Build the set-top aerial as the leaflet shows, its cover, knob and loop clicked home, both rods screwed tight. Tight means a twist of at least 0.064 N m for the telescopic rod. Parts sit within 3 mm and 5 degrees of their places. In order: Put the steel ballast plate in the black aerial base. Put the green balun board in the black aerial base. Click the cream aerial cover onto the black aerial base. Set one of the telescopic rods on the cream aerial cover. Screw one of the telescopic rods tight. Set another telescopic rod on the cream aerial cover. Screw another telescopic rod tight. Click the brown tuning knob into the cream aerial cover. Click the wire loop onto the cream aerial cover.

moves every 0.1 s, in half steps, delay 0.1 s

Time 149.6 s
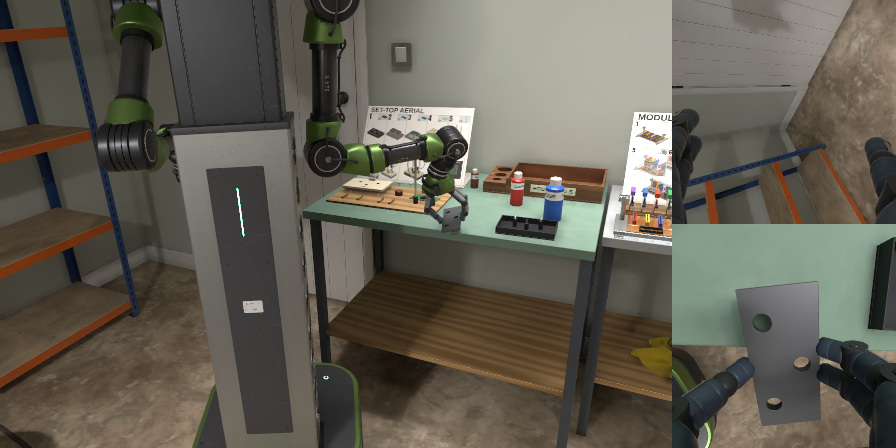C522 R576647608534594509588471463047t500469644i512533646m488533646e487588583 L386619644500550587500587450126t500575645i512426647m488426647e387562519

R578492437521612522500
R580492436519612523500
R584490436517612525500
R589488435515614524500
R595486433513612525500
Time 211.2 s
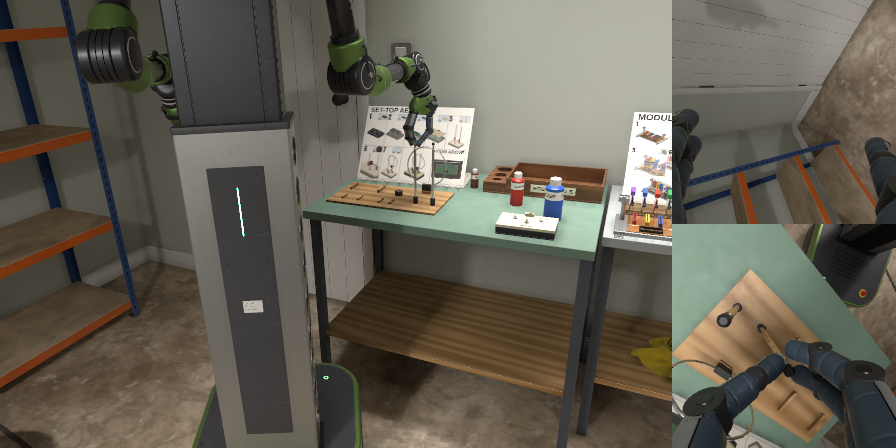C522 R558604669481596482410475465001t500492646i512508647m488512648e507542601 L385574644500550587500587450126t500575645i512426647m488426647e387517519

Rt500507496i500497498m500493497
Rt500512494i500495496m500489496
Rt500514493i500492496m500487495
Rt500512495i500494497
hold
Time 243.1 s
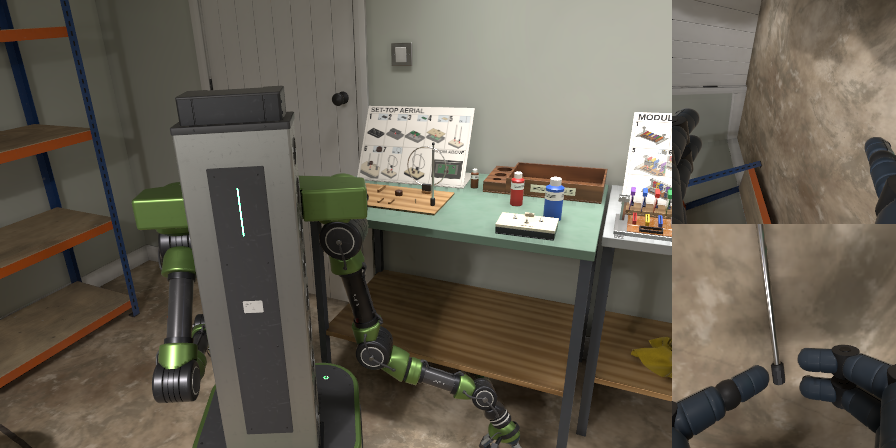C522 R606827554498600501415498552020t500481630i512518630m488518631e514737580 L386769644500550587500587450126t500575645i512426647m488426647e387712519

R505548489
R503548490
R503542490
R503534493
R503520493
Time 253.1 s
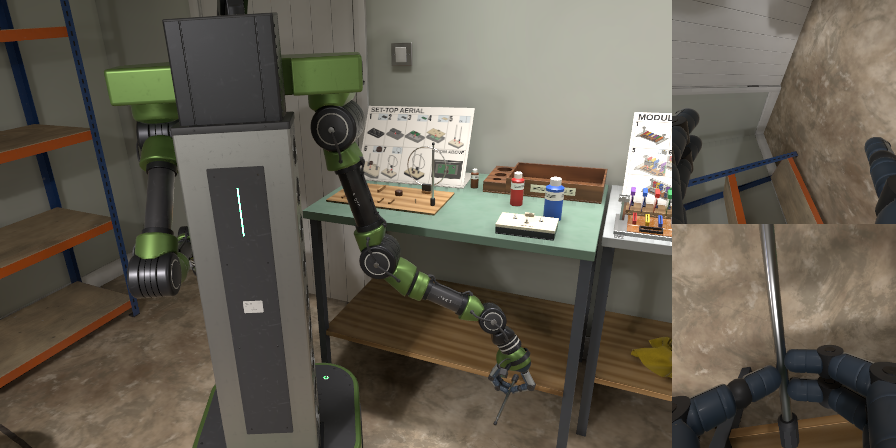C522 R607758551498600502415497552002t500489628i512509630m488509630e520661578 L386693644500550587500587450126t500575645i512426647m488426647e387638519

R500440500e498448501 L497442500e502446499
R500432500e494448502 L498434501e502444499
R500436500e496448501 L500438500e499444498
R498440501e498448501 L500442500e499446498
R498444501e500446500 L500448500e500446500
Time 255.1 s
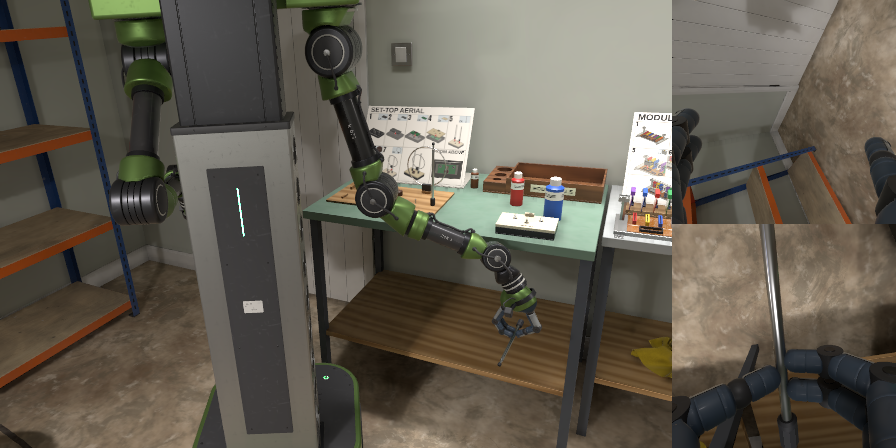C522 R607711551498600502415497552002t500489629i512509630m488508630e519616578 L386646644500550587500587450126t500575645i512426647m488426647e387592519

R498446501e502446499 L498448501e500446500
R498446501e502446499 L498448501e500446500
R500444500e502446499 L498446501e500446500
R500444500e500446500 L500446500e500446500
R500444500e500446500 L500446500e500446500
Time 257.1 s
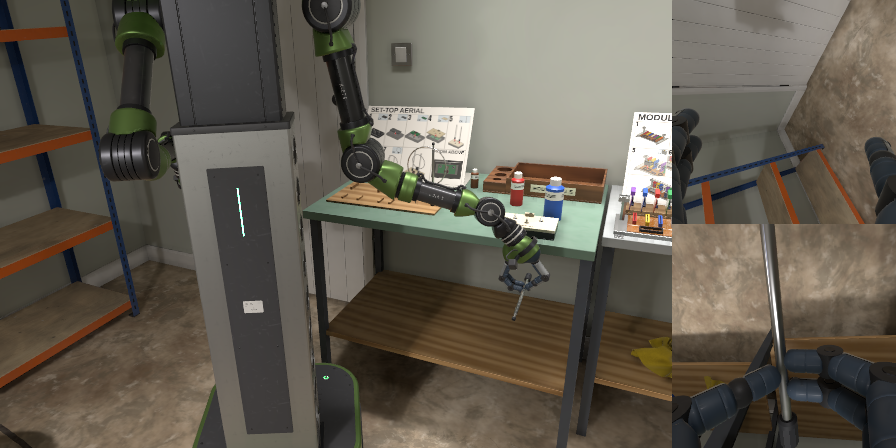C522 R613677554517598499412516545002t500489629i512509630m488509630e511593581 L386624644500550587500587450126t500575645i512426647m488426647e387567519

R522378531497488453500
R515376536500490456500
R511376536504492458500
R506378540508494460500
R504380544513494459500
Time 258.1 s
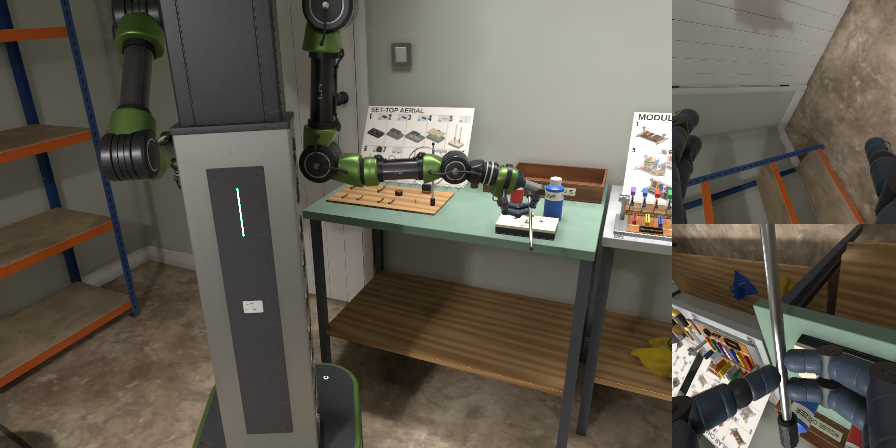C522 R618627572569571515431557545002t500489629i512509630m488509630e484593587 L385624644500550587500587450126t500575645i512426647m488426647e387567519

R504422585579496476500
R506438589590496485500
R510450586595494492500
R511464578598494500500
R512470570598496504500
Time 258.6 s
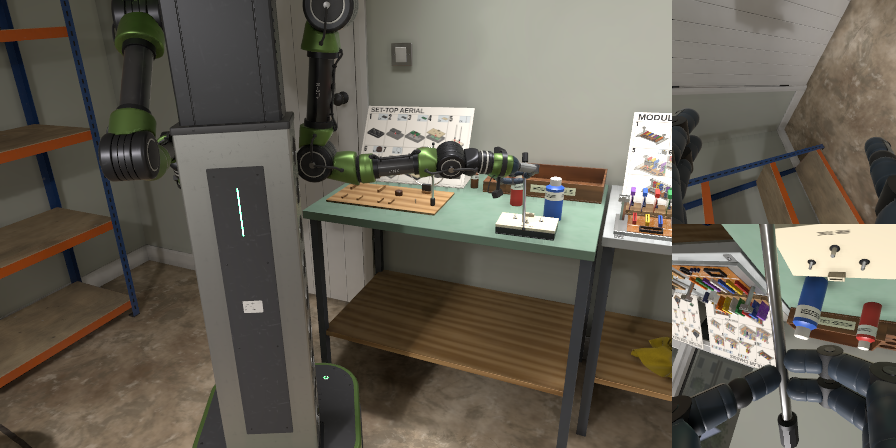C522 R620612590576541551436531571002t500489629i512509630m488509630e481593587 L385624644500550587500587450126t500575645i512426647m488426647e387567519

R514476561600496510500
R514480554598496514500
R514482544598496517500
R515482536597496520500
R517486527597496522500
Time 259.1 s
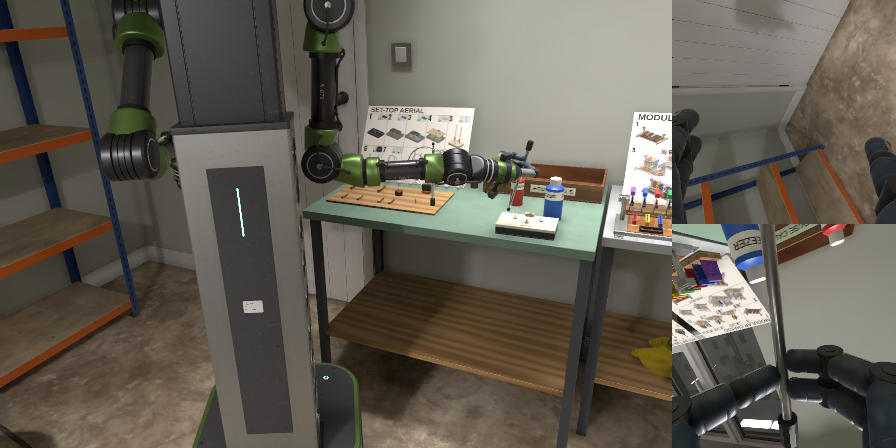C522 R623607602573502568435472571002t500489629i512509630m488509630e485593586 L385624644500550587500587450126t500575645i512426647m488426647e387567519

R517490520596498525500
R519492513596498528500
R520496508596500528500
R521500502595500531500t500507495
R523504498594500532500
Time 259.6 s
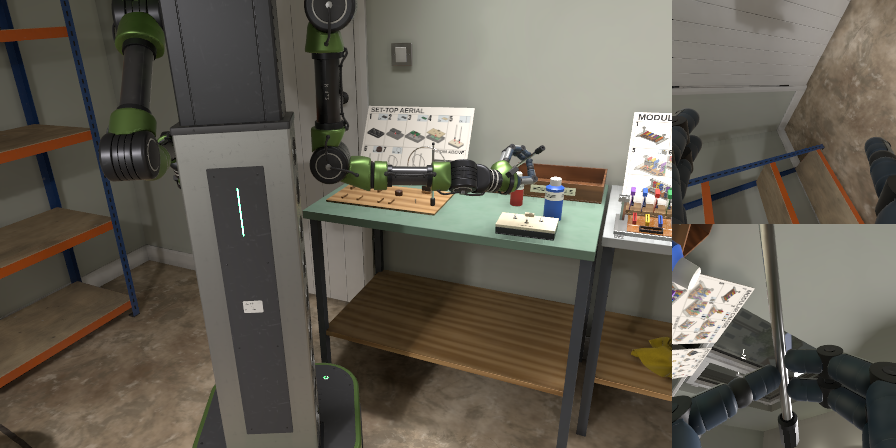C522 R627604606575469558444423531002t500489629i512509630m488509630e490594585 L386624644500550587500587450126t500575645i512426647m488426647e387567519

R523510494593498535500
R524516493591498536500
R523522491591498536500
R523528491591500539500
R523532491591500539500
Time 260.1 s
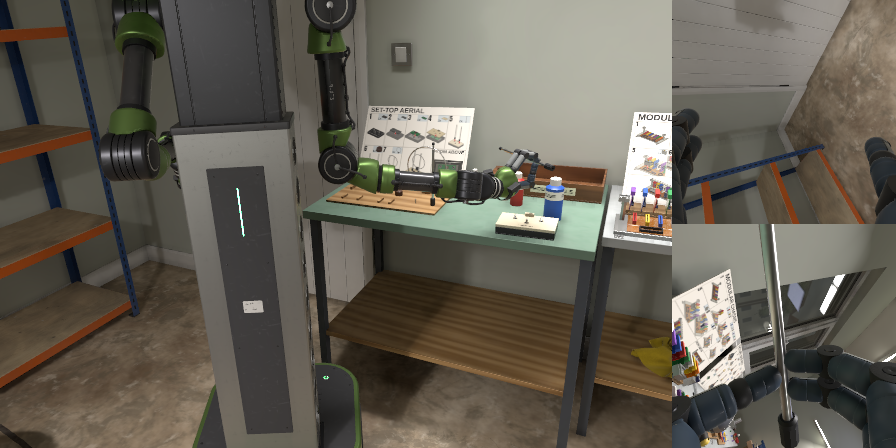C522 R632607604584457532465410472002t500489628i512509630m488509630e495594584 L386624644500550587500587450126t500575645i512426647m488426647e387567519

R521536492589500540500
R520542493590498541500
R519544496590498541500
R517546500590496541500
R513548505589496543500
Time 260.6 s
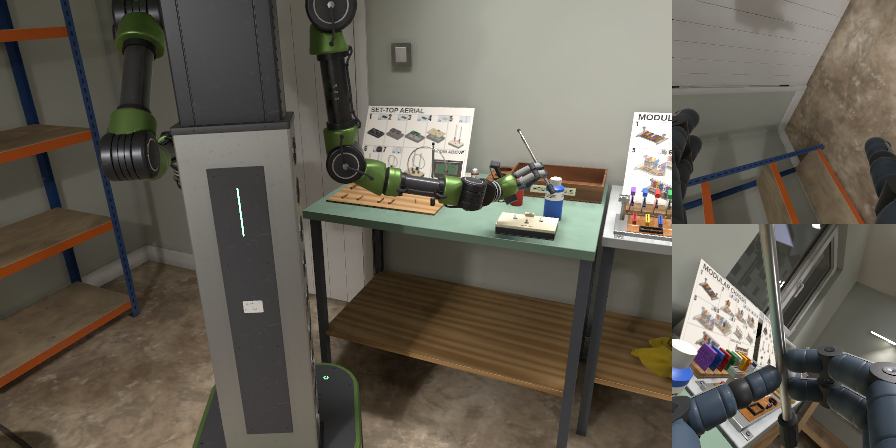C522 R637616602595471507488441420002t500489628i512509630m488509630e500594584 L386624644500550587500587450126t500575645i512426647m488426647e387567519

R511548509582496540500
R508542511574496536500
R505534511560496529500
R503524508545496522500
R502514506526498513500
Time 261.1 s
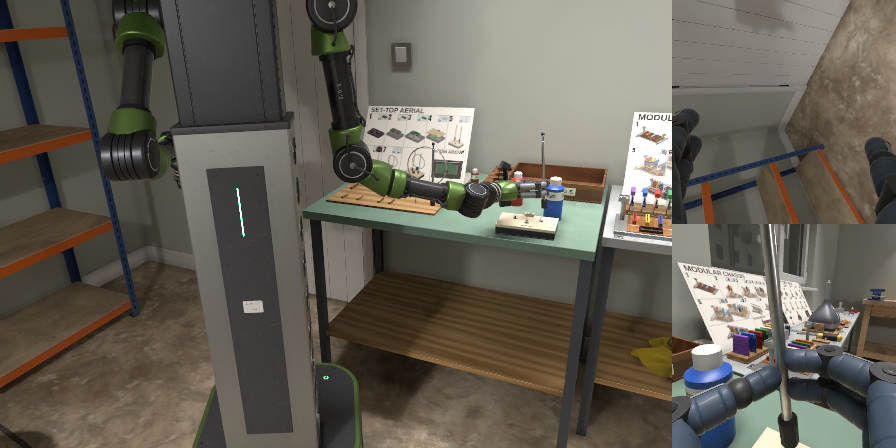C522 R640625603600495500500490400002t500489628i512509630m488509630e504594584 L386624644500550587500587450126t500575645i512426647m488426647e387567519

R500506503
R498500501504500502500
hold
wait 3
R500504500
R500510500
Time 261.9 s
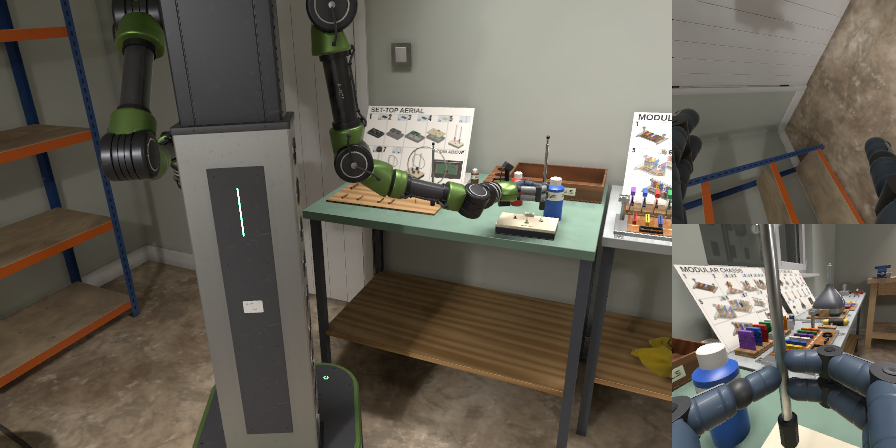C522 R640627604600499501501499400002t500489628i512509630m488509630e505594585 L386624644500550587500587450126t500575645i512426647m488426647e387567519

R501516502
R501520502
R501520502
R500520500
R500516500
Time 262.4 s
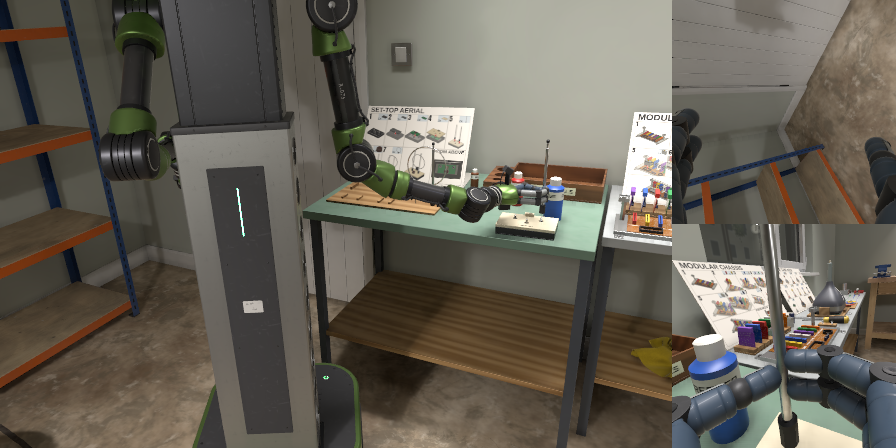C522 R640630604600499501501499400002t500489628i512509630m488509630e507593585 L386624644500550587500587450126t500575645i512426647m488426647e387567519

R500512500
hold
hold
hold
hold
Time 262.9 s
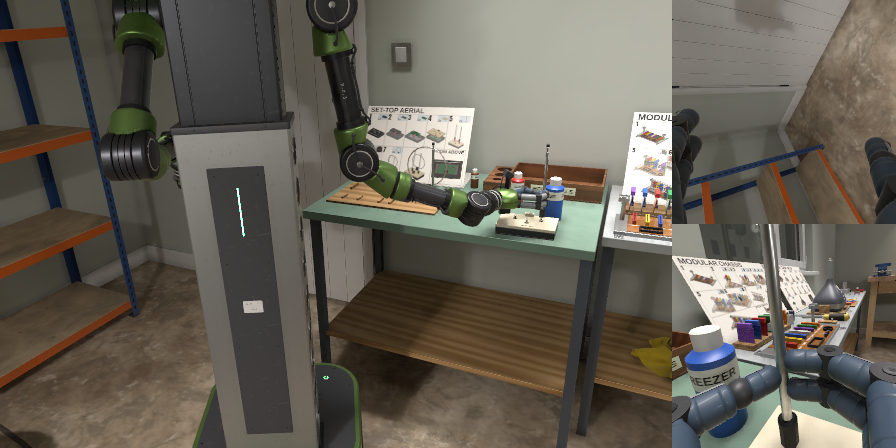C522 R640633604600499501501499400002t500489628i512509630m488509630e508593585 L386624644500550587500587450126t500575645i512426647m488426647e387567519

hold
hold
R497498500
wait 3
R498502501
R498504501
R498506501
R499506498
R499506498
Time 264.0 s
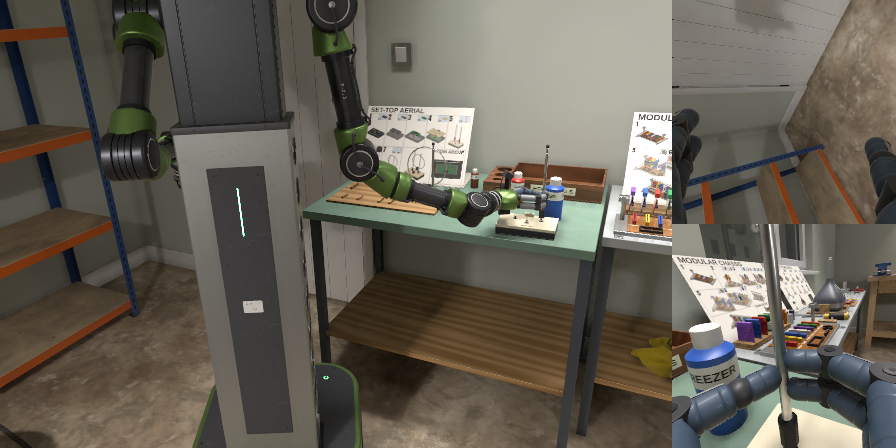C522 R640633604600499501500499400002t500489628i512509630m488509630e508593585 L386624644500550587500587450126t500575645i512426647m488426647e387567519

R499506498
R498504501
hold
hold
hold
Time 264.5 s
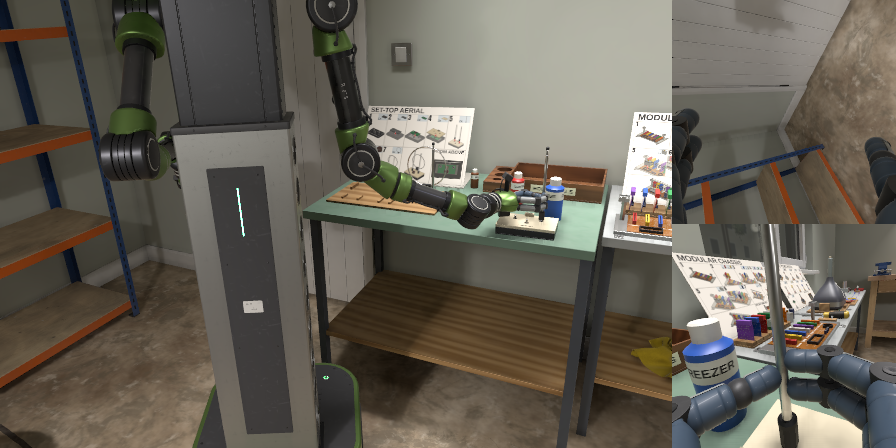C522 R640635604600499501501499400002t500489628i512509630m488509630e509593585 L386624644500550587500587450126t500575645i512426647m488426647e387567519

R498500501
R500502500
R500504500
R499504498
hold
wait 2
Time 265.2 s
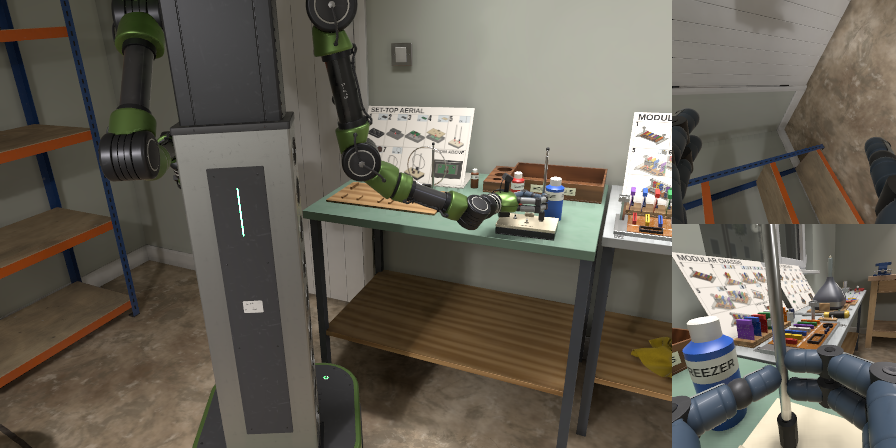C522 R640635604600499501501499400002t500489628i512509630m488509630e510593585 L385624644500550587500587450126t500575645i512426647m488426647e387567519

Rt500503499i500497499m500497499
R498502501500500500500t500500501i500499500m500499500
Rt500499500i500501500m500501500
R498502501t500498499i500503499m500503499
Rt500496499i500504499m500504499
R497500500t500492500i500509500m500509500
Rt500492501i500509501m500509501
R493498500
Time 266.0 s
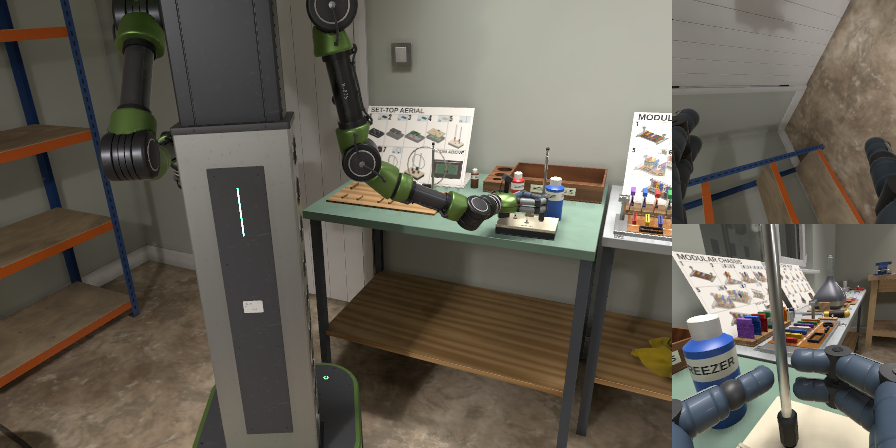C522 R640636604600499501501499400015t500483629i512515630m488515630e510593585 L386624644500550587500587450126t500575645i512426647m488426647e387567519

R483498500i500503500
R468500500
R453500499
R446498499
R447498498
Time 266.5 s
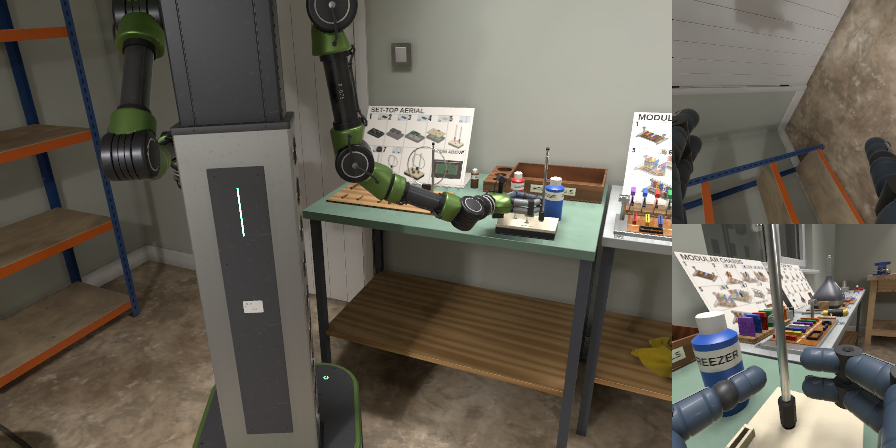C522 R635636604600499501501499400024t500479629i512520631m488520631e505594585 L386624644500550587500587450126t500575645i512426647m488426647e387567519

R456498500
R470498499
hold
hold
hold
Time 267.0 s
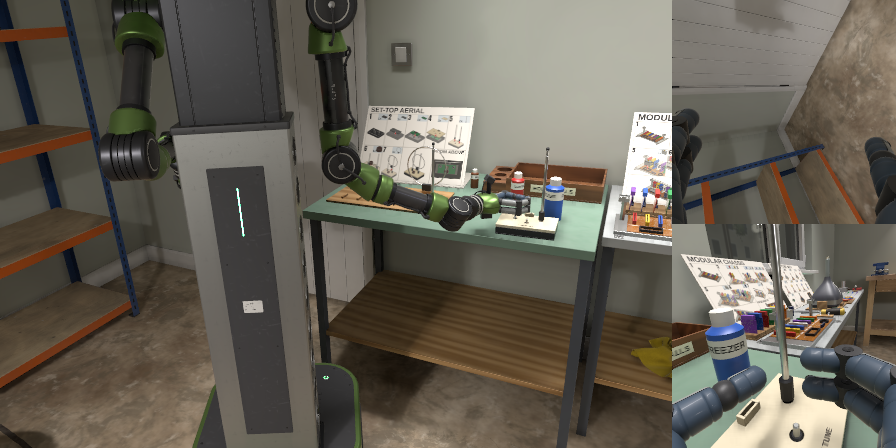C522 R628635604600499501501499400024t500479629i512520631m488520631e497594584 L385624644500550587500587450126t500575645i512426647m488426647e387567519

hold
Rt500498502i500502502m500502502
Rt500486512i500513511m500513511
Rt500467517i500533517m500533517
Rt500455514i500542514m500542514
Rt500461505i500537506m500537506
hold
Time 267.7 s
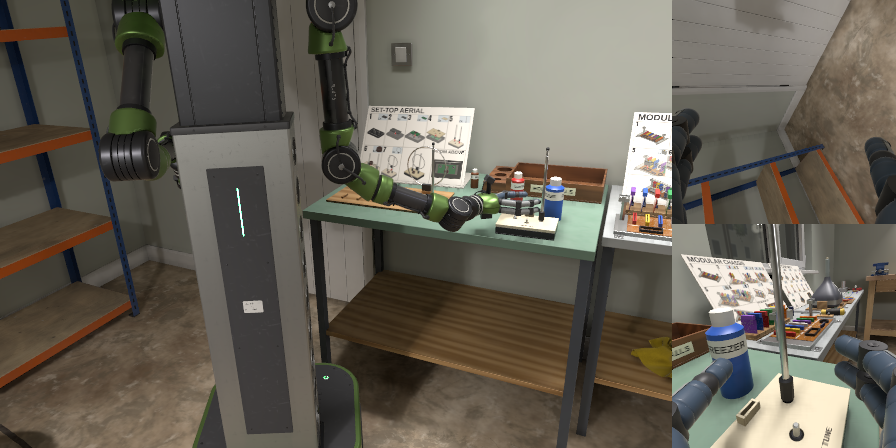C522 R628635604600499501501499400097t500441647i512555648m488555648e497594584 L385624644500550587500587450126t500575645i512426647m488426647e387567519

Rt500489498i500513498m500513498
Rt500496499
hold
R498498501 L500498500
R500490500e502490499 L500490500e500490500
R500478500e502476499 L500478500e500476500
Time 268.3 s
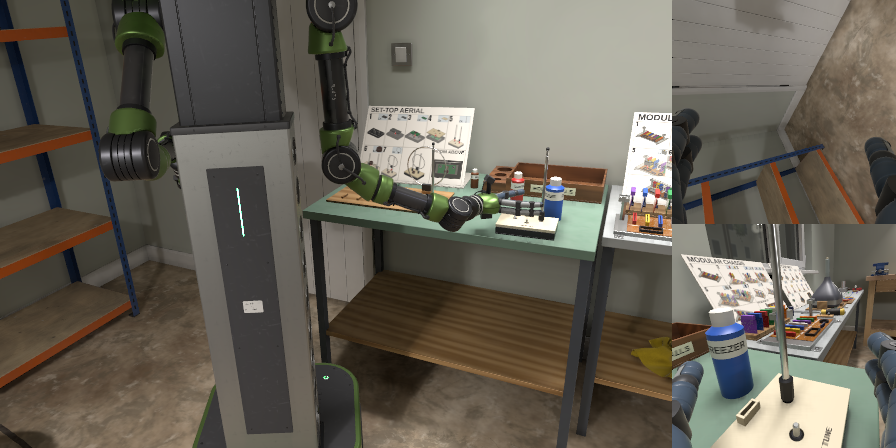C522 R628635604600499501501499400126t500425645i512573647m488573647e497594584 L386624644500550587500587450126t500575645i512426647m488426647e387567519

R500462500e503462500 L498464501e500462500
R498450501e500452500 L498452501e500452500
R498438501e496448501 L498440501e500446500
R497434500e494446499 L499434498e500444497
R499438498e496446501 L499438498e500444497
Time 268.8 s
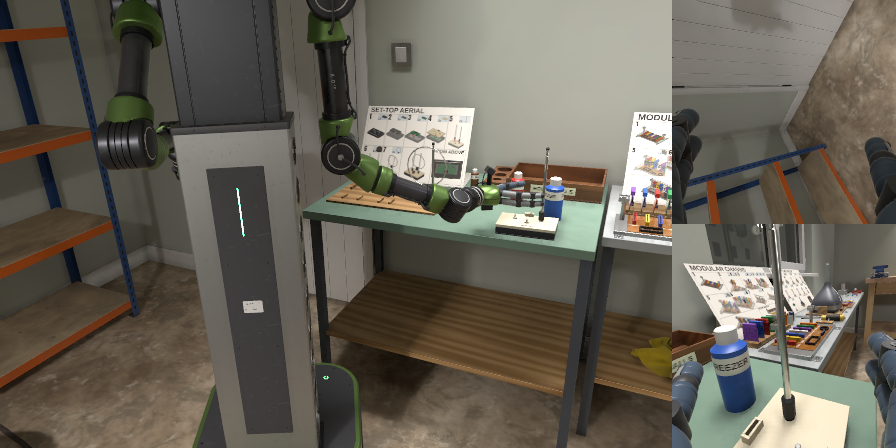C522 R628628604600499501501499400126t500425645i512573647m488573647e496587584 L386616644500550587500587450126t500575645i512426647m488426647e387560519

R499442498e500446500 L499444498e500446500
R500444500e500446500 L498446501e500446500
R500444500e500446500 L498446501e500446500
R498444501e500446500 L498444501e500446500
R498446501e502446499 L500448500e500446500
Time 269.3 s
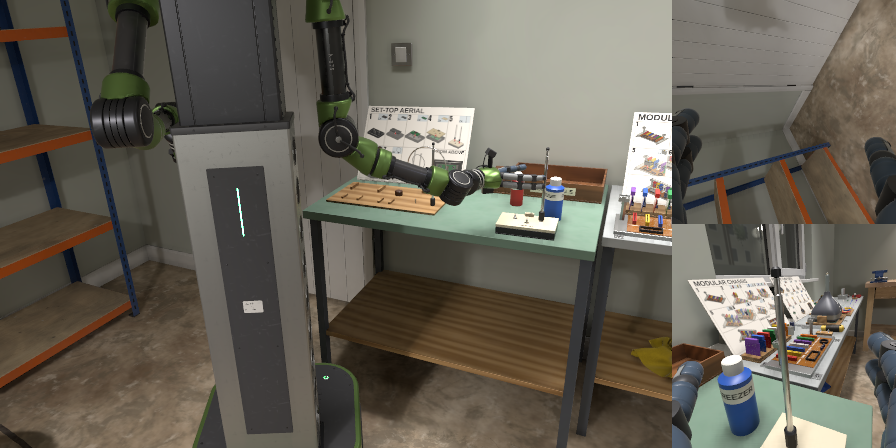C522 R628615604600499501501499400126t500425645i512573647m488573647e496575584 L386604644500550587500587450126t500575645i512426647m488426647e387549519

R498446501e500446500 L500446500e500446500
R500446500e500446500 L500448500e500446500
R500444500e500446500 L500446500e500446500
R500444500e500446500 L498446501e500446500
R500446500e502446499 L498448501e500446500
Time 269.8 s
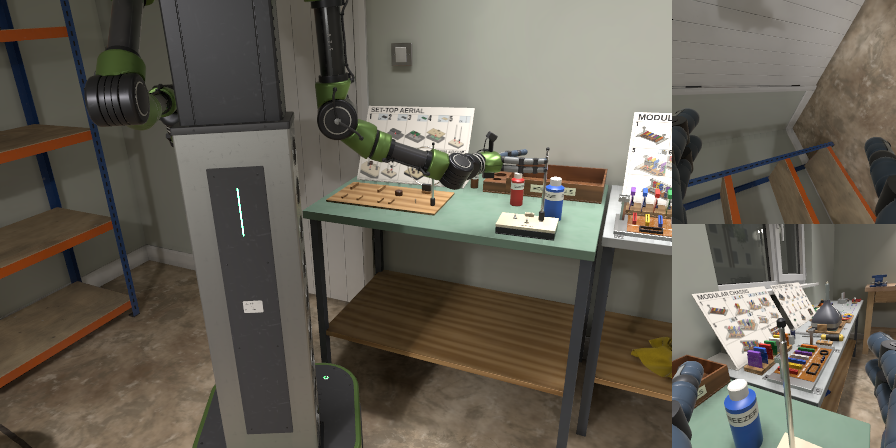C522 R628604604600499501501499400126t500425645i512573647m488573647e496564584 L386592644500550587500587450126t500575645i512426647m488426647e387537519

R498448501e502446499 L497448500e500446500
R498446501e500446500 L499446498e500446500
R497446500e500446500 L499448498e500446500
R499446498e500446500 L500448500e500446500
R499454498e504446499 L498454501e501448502
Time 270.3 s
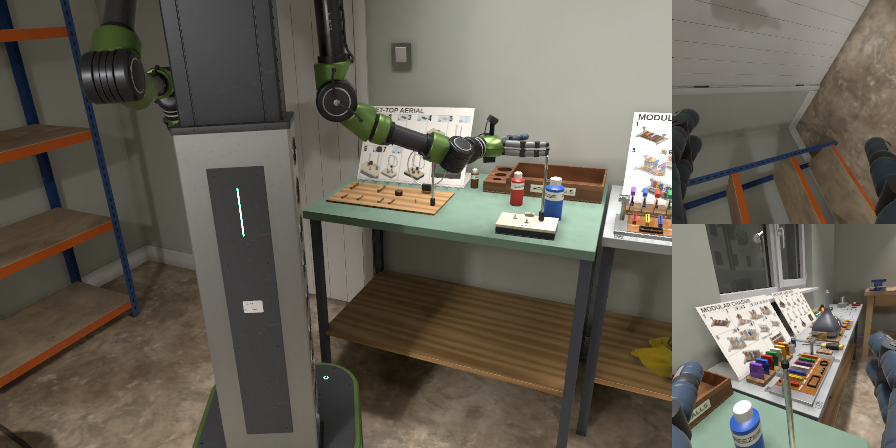C522 R628593604600499501501499400126t500425645i512573647m488573647e496553584 L386581644500550587500587450126t500575645i512426647m488426647e387526519

R500462500e507452500 L498464501e501454502
R498476501e507466500 L498478501e501468502
Re503484500
hold
hold
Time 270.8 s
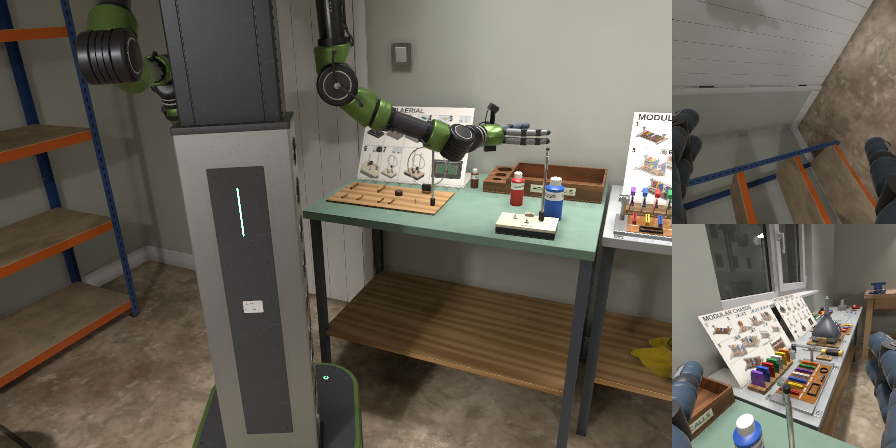C522 R628586604600499501501499400126t500425645i512573647m488573647e497544584 L386575644500550587500587450126t500575645i512426647m488426647e387518519

R501494504500490503500t500505500i500496500m500496500
R503490510499478506500t500512500i500488500m500488500 L499498498
R508484519497454507500t500512500i500488500
R512484524491432509500t500511500i500489500m500489500
R516486523482410505500t500511500i500489500m500489500
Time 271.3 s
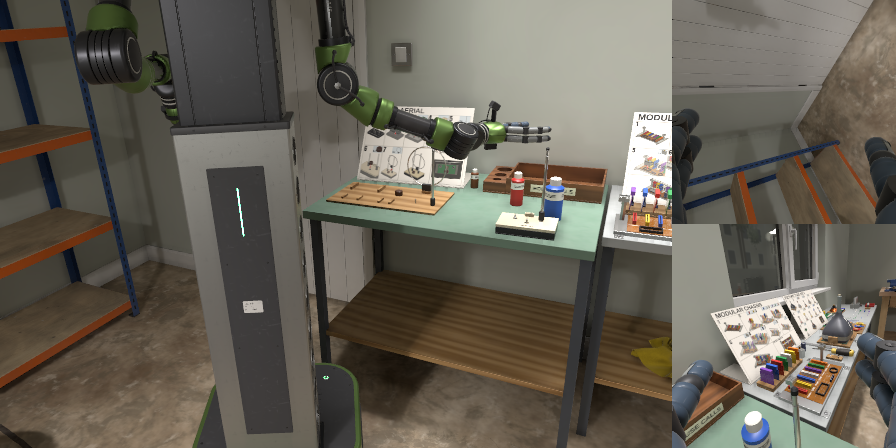C522 R628585606599501512512499401111t500435646i512563647m488563647e498544584 L385574644500550587500587450126t500575645i512426647m488426647e387518519

R515490518473396504500t500511500i500489500m500489500
R517492510464390498500t500511500i500489500m500489500
R515492504455390492500t500511500i500489500m500489500
R514492500448394485500t500511500i500489500m500489500
R514490500442396480500t500511500i500489500m500489500
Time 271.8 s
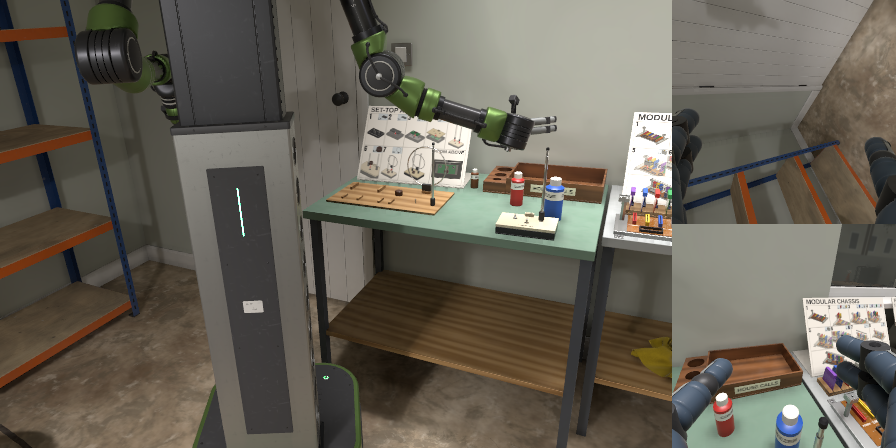C522 R631583611569510572572481433080t500451646i512548647m488548647e529538577 L386574643500550587500587450126t500575645i512426647m488426647e387517519

R512488499437400476500t500511500i500488500m500489500
R511488502432402472500t500512500i500488500m500488500
R510490503428406468500t500512500i500488500m500488500
R510490503427408466500t500512500i500487500m500487500
R510492503427410463500t500513500i500487500m500487500
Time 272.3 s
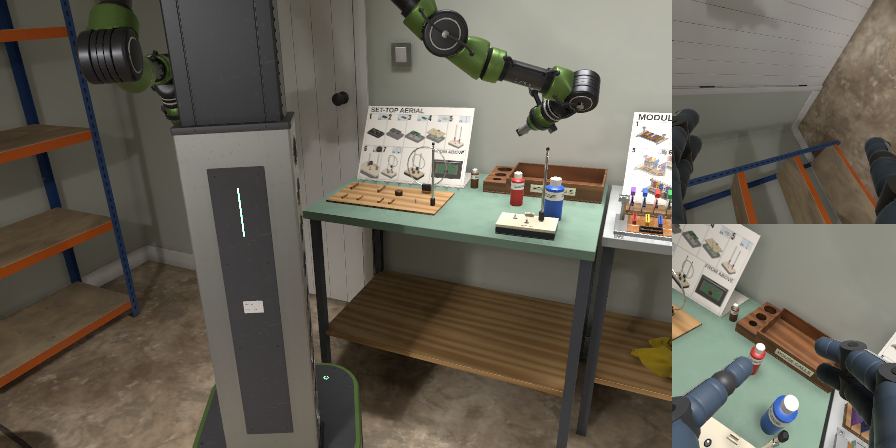C522 R633583611513542590588453509046t500468646i512531647m488531647e562516574 L386574643500550587500587450126t500575645i512426647m488426647e388517519

R510492503428410460500t500505499i500496499m500496499
R510494503431408461500t500517494i500487496m500487496
R508496504433404461500t500503499i500498499m500497499
R508496504440400464500t500515494i500488496m500487496
R507498503446396465500t500497503i500501502m500501502
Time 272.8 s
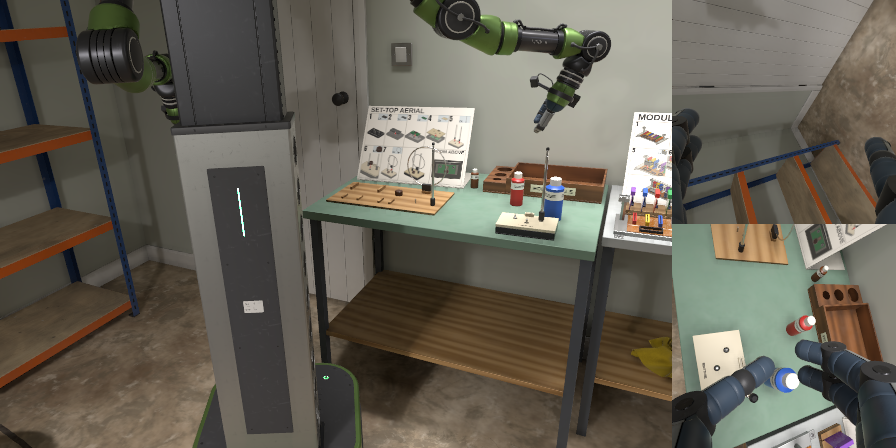C522 R634583610481581555545457578013t500486643i512516645m488516645e568510589 L386574643500550587500587450126t500575645i512426647m488426647e388517519

R507498500456392470500t500506498i500495499m500495499
R505500497464388474500t500516493i500487495m500487495
R505500494476384483500t500495502i500503501m500502501
R505504489485382489500i500506503m500506503
R508504484498380497500
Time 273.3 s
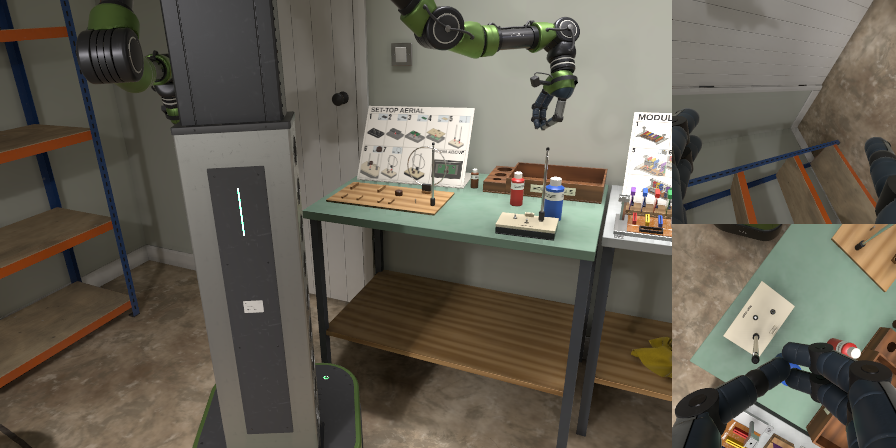C522 R636584609475596510468482593000t500496640i512507643m488507643e560518600 L386574644500550587500587450126t500575645i512426647m488426647e388517519

R511506480507382503500
R513504476516390506500
R513506474519402506500
R513504476518424505500
R509504481514448502500
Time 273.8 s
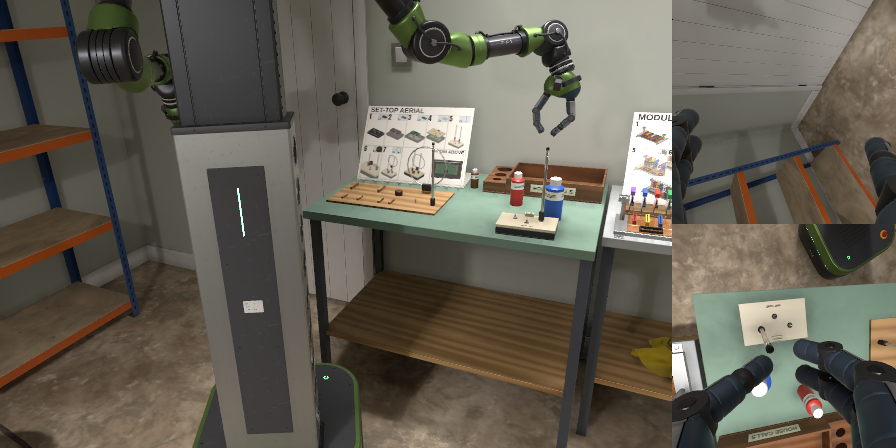C522 R638585605474596493410478539016t500482645i512516647m488516647e553524597 L386574644500550587500587450126t500575645i512426647m488426647e387517519

R506500491510472500500
hold
R500498500503496500500
R497498500
hold
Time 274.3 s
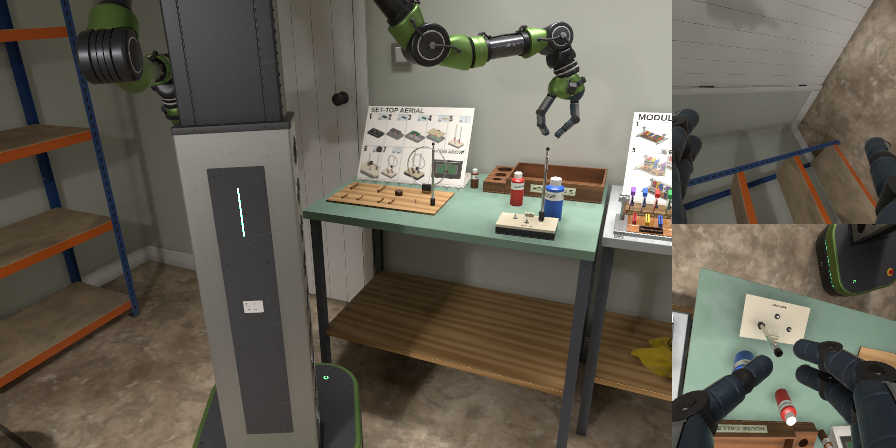C522 R640586603474596494404475515016t500482645i512516647m488516647e552525594 L386574644500550587500587450126t500575645i512426647m488426647e388517519

hold
hold
R497510500
R494524499
R494540499
R494550499
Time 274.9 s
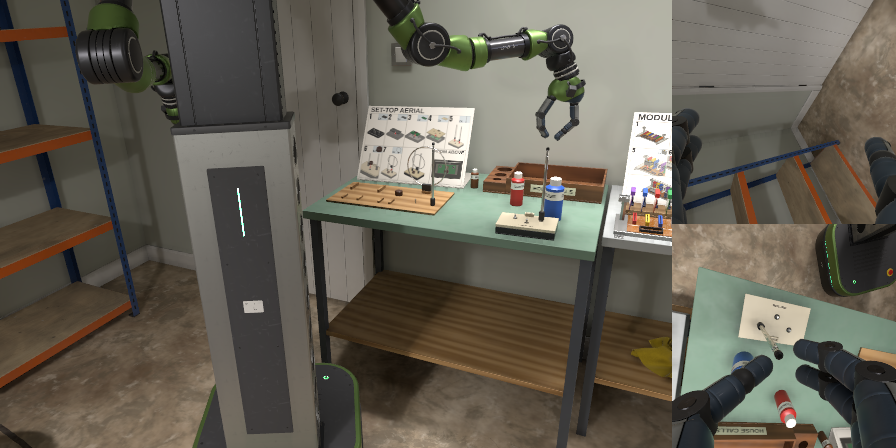C522 R639588602474596494404475515016t500482645i512516647m488516647e552525594 L386574644500550587500587450126t500575645i512426647m488426647e387517519

R494548499
R494542499
R496526501
hold
hold
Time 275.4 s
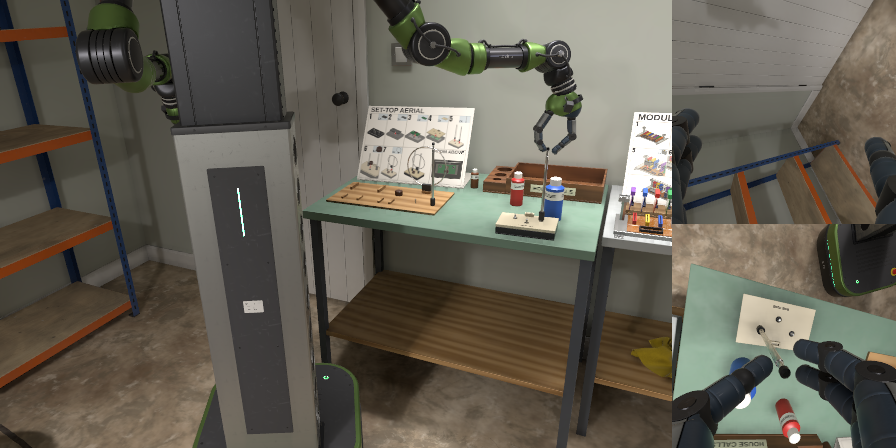C522 R639597602474596494404475515016t500482645i512516647m488516647e552525594 L386574644500550587500587450126t500575645i512426647m488426647e387517519

hold
R499498498t500504500i500496500m500495500
Ri500495500
R500498500t500505500i500495500m500494500
Rt500505500i500494500m500494500
Rt500505500i500494500m500494500
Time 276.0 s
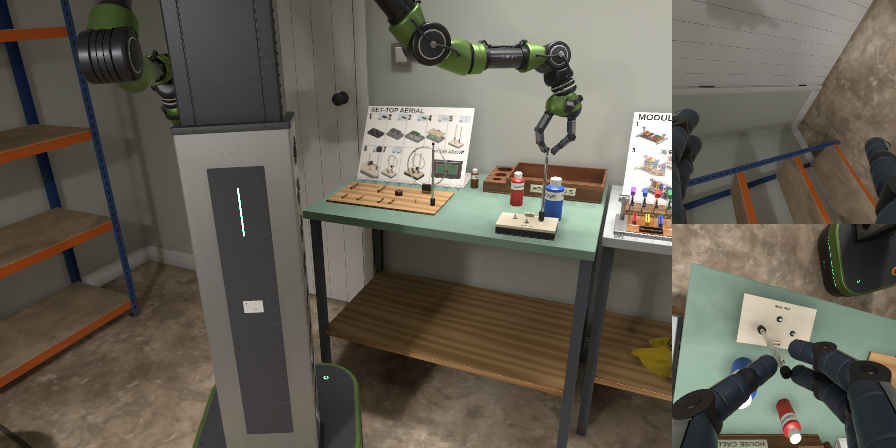C522 R639598602474596494404475515008t500487645i512512647m488512647e553525594 L386574644500550587500587450126t500575645i512426647m488426647e387517519

Rt500505500i500494500m500499499
R499498498t500505500i500495500
Rt500503499i500498499m500494498
Rt500506496i500496497m500489496
Rt500507496i500495497m500488496
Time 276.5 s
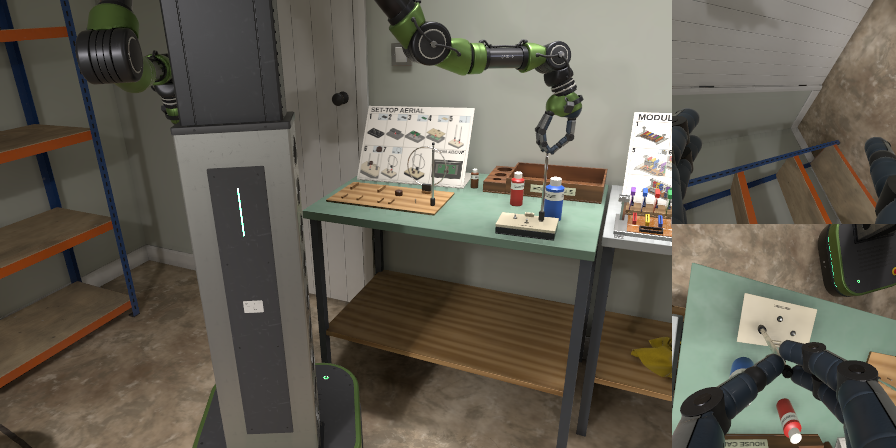C522 R639598602474596494404475515000t500491646i512505646m488511647e553525594 L386574644500550587500587450126t500575645i512426647m488426647e387517519

R497498500502508499500t500503498i500499499m500491497
R497500500500522497500m500492497
R496500498500544500500
R495502496500568500500
R493502497500594500500
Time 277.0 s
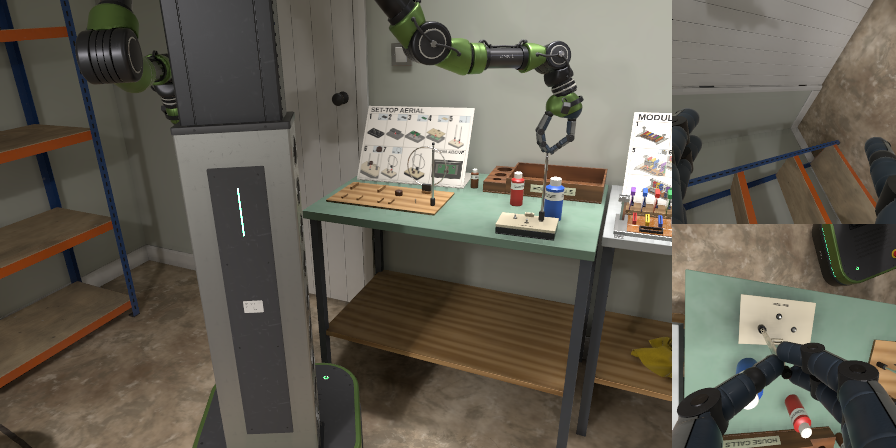C522 R639598602473596498408475529000t500491645i512503645m488510647e553524594 L386574644500550587500587450126t500575645i512426647m488426647e388517519

R490502497500618500500
R489500498500634500500t500504499i500499500
R490500500498644501500t500505498i500498499m500491496
R491500501498646501500t500506497i500497499m500490496
R492500503498646501500t500508496i500497498m500489495
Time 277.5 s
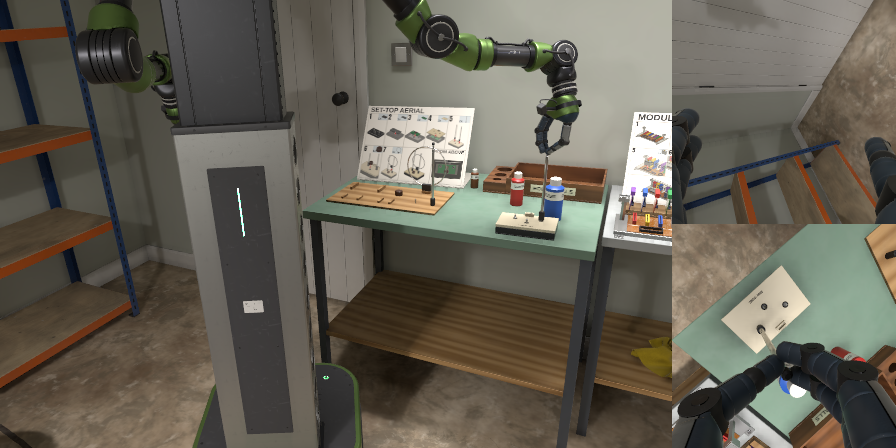C522 R637598603482596520464474590000t500492644i512503645m488510647e557521594 L386574644500550587500587450126t500575645i512426647m488426647e387517519

R492500503498646501500t500508496i500496498m500488495
R493498505498646501500t500509496i500496498m500487495
R495498506498646501500
R496498508501646502500
R497498507501646502500m500486494
